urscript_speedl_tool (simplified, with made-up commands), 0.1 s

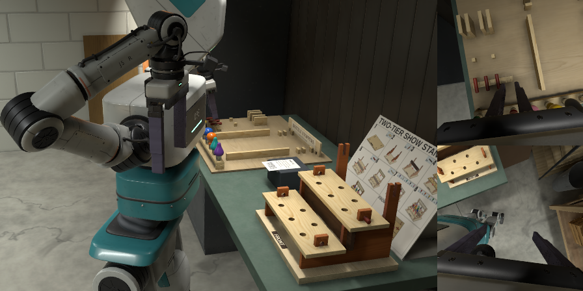R -94 415 980, 0 100 0, -23 0 -97, 128. L -5 703 2103, 21 98 3, 22 -2 -98, 26. Base. Camera 786, 1 37 93, 100 -2 0

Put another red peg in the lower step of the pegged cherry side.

right: speedl(in_tool([0.000, 0.000, 0.000, 0.00, 0.00, 0.00]), a=5)
right: rq_move(0)
left: speedl(in_tool([-0.042, -0.115, 0.050, 0.02, 0.02, -0.16]), a=5)
left: rq_move(204)
set_base([0.000, 0.000, 0.00])
